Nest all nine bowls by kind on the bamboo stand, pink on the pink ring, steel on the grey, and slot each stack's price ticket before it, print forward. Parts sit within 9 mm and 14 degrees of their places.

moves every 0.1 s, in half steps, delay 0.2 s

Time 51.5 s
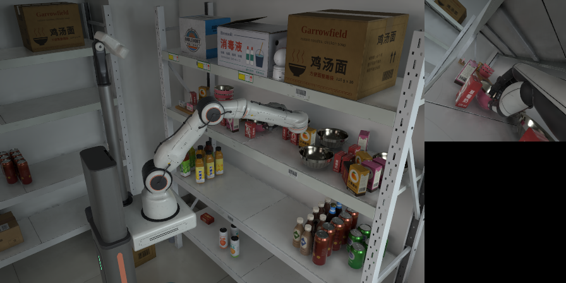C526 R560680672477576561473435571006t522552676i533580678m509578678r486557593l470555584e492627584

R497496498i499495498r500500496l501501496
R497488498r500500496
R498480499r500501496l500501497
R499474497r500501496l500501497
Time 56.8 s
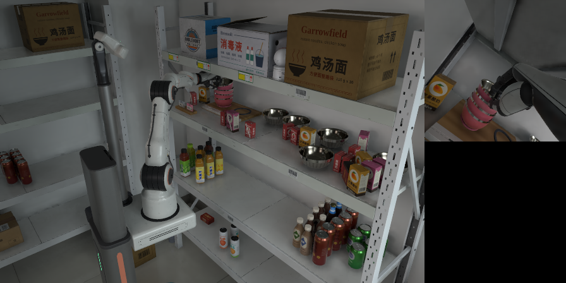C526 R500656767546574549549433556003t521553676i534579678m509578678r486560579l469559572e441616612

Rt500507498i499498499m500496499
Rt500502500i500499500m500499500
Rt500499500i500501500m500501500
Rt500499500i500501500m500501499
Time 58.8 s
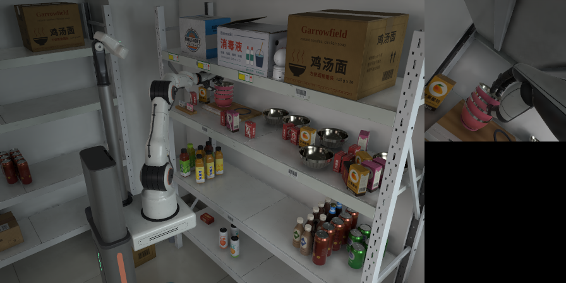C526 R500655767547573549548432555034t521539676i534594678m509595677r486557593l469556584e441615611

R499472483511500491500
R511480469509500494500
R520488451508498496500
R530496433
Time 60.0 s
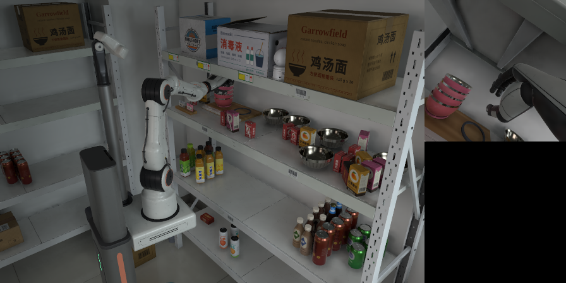C526 R517649729553560560541420544034t521539676i534594678m509595677r486558594l470556585e438605578

R548502400500506500500
R550502399500506500500
R549500401500508500500
R550500399499508502500
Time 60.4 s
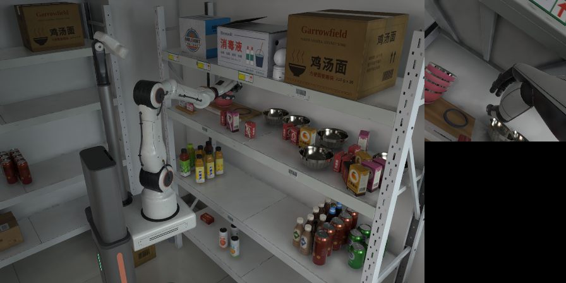C526 R527650708555559559542420543034t521539676i534594678m509595677r486558594l470556585e433604566

R548502400497508501500
R548502400497510501500
R548500402497512501500
R549500401497512501500
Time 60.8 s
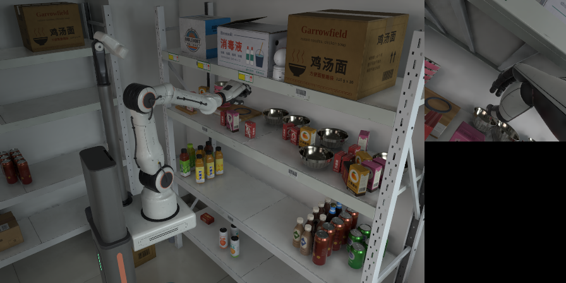C526 R537650687557560556544420541034t521539676i534594678m509595677r486558594l470556585e425605558

R549502401497512501500
R549504401496514499500
R549504401496514499500
R548504402497514501500
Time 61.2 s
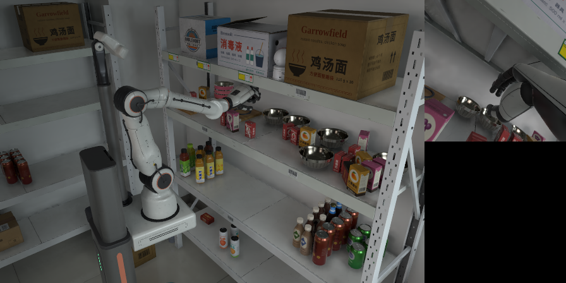C526 R547651666561561551547421538034t521539676i534594678m509595677r486558594l470556585e417606556

R548506402497514501500
R550508403494514501500
R550508403494514501500
R550510403496512502500
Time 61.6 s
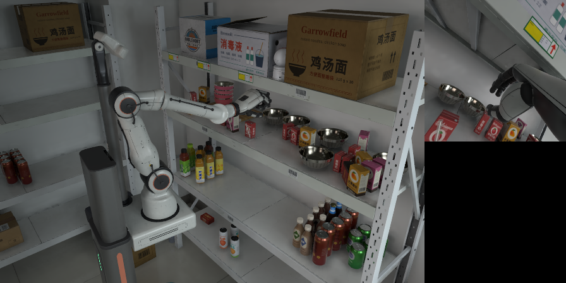C526 R558653645565562544551421536034t521539676i534594678m509595677r486558594l470556585e413607559

R547512404495512504500
R550512403495512504500
R550512403495510504500
R548514402497508505500
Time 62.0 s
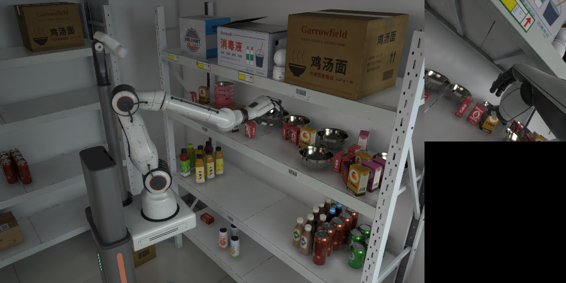C526 R568656624567565537555424534034t521539676i534594678m509595677r486558594l470556585e414606565

R547516404496508507500
R546520406494506508500
R546524408494506508500
R544530412496504509500
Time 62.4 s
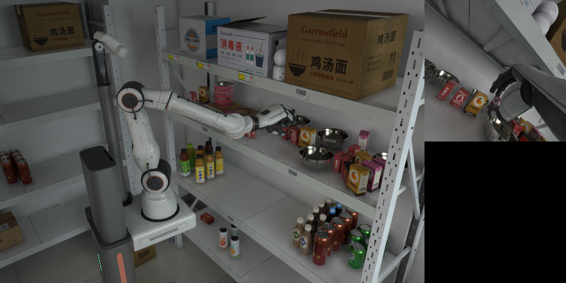C526 R579659603565569532560427533034t521539676i534594678m509595677r486558594l470556585e423605569

R538534422497502508500
R529536438497500508500
R520538456498500506500
R511534473499500504500
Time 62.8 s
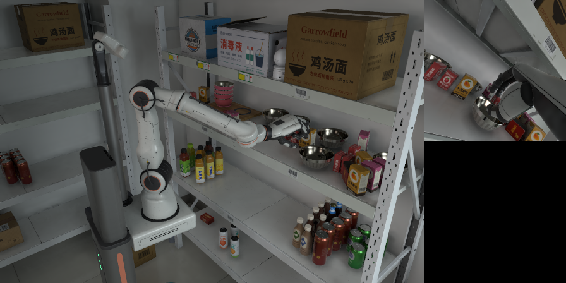C526 R587667584561574530565432534034t521539676i534594678m509595677r486558594l470556585e436604568

R506526484
R502512494
hold
hold
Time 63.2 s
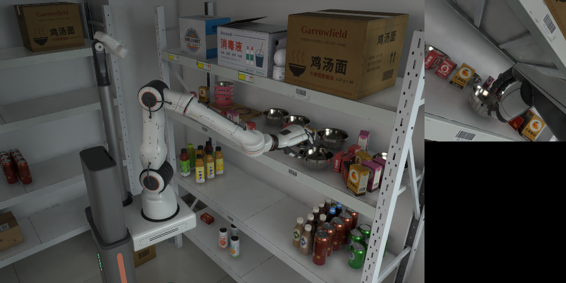C526 R590674579558576530567434535034t521539676i534594678m509595677r486558594l470556585e441604566

hold
hold
hold
hold
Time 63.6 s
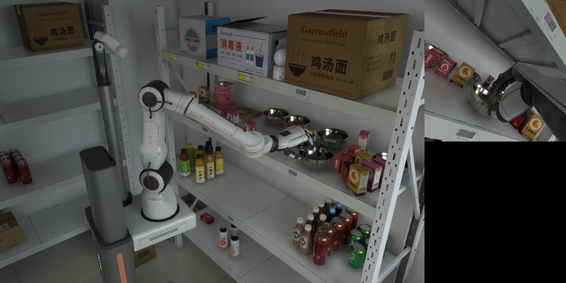C526 R590674579558576530567434535034t521539676i534594678m509595677r486558594l470556585e441604566

R499500502
R499502504
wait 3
R494512498t500504500i500496500m500496500
R491526499499500502500
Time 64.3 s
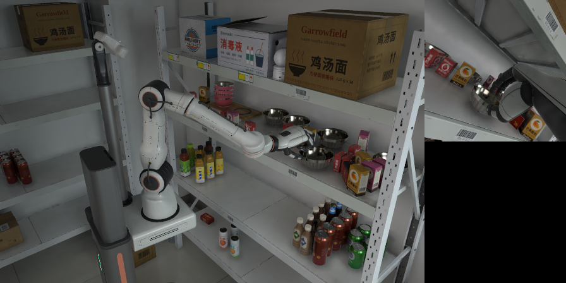C526 R590674579558576530567434535034t521539676i534594678m509595677r486558594l470556585e441604566

R493530500t500504500i500496500m500496500
R494526501t500504500i500496500m500496500
R497518501i500496500m500496500
R500508500t500503500i500495500m500496500
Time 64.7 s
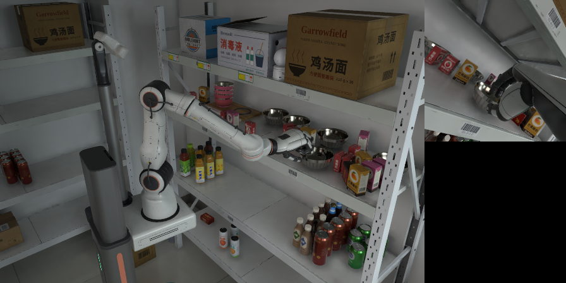C526 R589679579558576529568435535026t521543676i534589678m509590677r486558594l470556585e442604566

Rt500504500i500495500m500496500
R497500501i500495500m500496500
Rt500504500i500498500m500496500
Rt500504500i500501500m500496500
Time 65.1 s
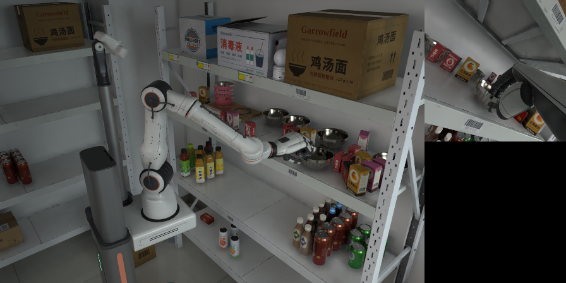C526 R589681579558576529568435535016t522547676i534584678m509585678r486558594l470556585e443604566

Rt500504500m500496500
Rt500504500m500496500
Rt500504500m501500500
Rt499504500m500501500
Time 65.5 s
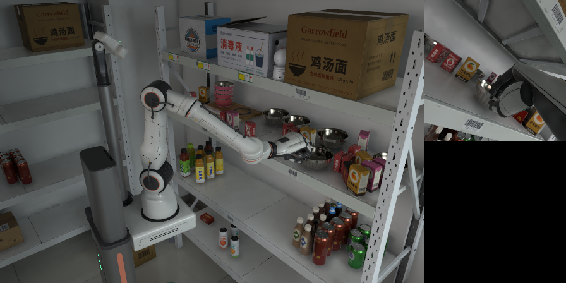C526 R588681579558576529568435535009t522552676i534584678m509581678r486558594l470556585e443604566

Rt499500500i499499500m500499500
Rt500505498i499496499m499495499r500500498l500500499
Rt501511496i499493498m500492497r500500496l501500496
Rt502515494i499493497m500492496r500500496
R498490499t502514495i499494498r500500496l501501496
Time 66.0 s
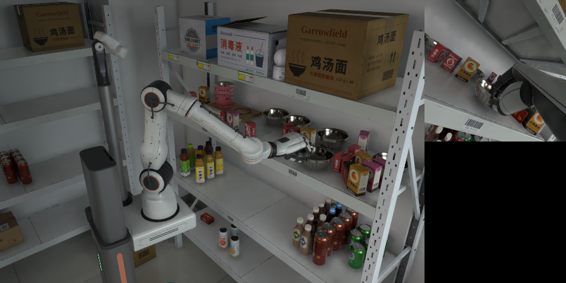C526 R588681579558576529568435535004t521555676i533582678m509579678r486558593l470556584e443604566

R498480499t501514495i499494498m499493497r500500496l501501496
R499472502r500501496
R499472502r500501496l500501497
R498476499r500501496l500501497
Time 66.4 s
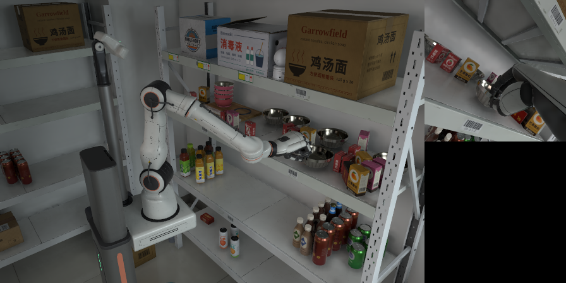C526 R588679579558576529568435535002t522556676i533581677m509578678r486557587l470557578e441604566

R498484499
Rr500501496l500501497
hold
hold
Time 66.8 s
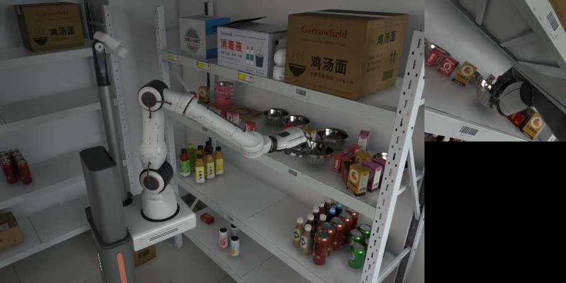C526 R588675579558576529568435535002t522556676i533581677m509578678r486558583l470558575e440604567

R494482506501502496500r499502498l500501499
R488464514502502494500
R481450528502502494500
R475446538501502491500
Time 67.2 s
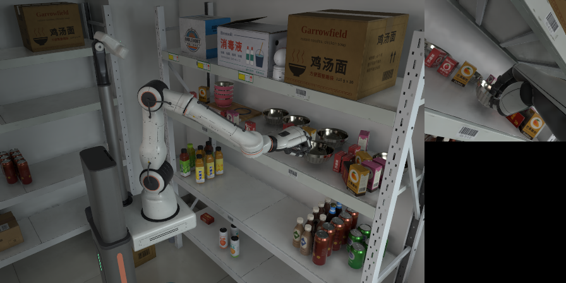C526 R588673580559575529567434534002t522556676i533581677m509578678r486560580l469559573e437604567

R465444556503502488500
R458446571504502486500
R453456582504502486500
R451466588505500489500
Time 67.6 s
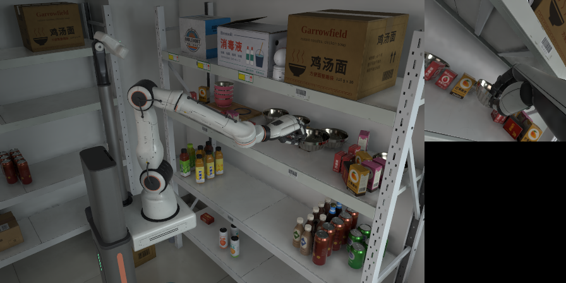C526 R582661590565570529563429532002t522556676i533581677m509578678r485560580l469560572e424605569

R452474593504496491500
R457480594504494493500
R459488595503492495500
R460490596504490498500t501513496m499492496
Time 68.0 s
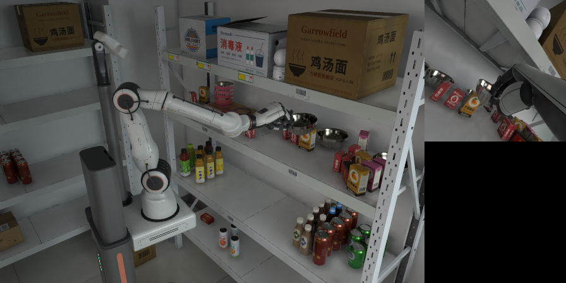C526 R573654610570565531557424530002t522556676i533581677m509578678r485560580l469560572e412607566

R460494596504490498500
R461494599504488498500
R462498597503488499500
R462500597503488499500
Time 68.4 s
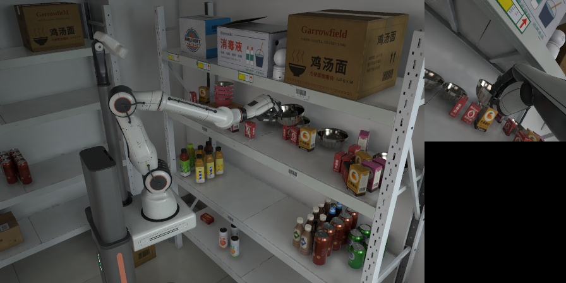C526 R564652631569563536554422532002t522556676i533581677m508578678r485560580l469560572e411607559

R462502597503488502500
R462502597503488502500
R462504597502488501500
R461504599502488501500
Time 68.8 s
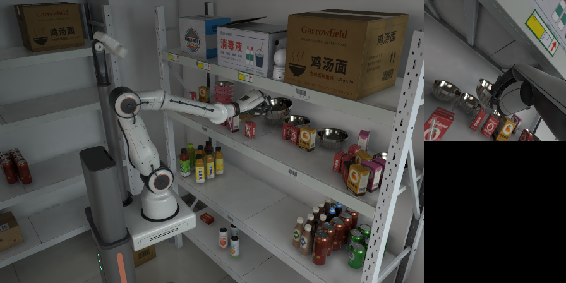C526 R555653653565563542553423535002t522556676i533581677m508578678r485560580l469560572e417606557

R462504600503490502500
R462504597502490504500
R462504597501490503500
R462504597499492502500
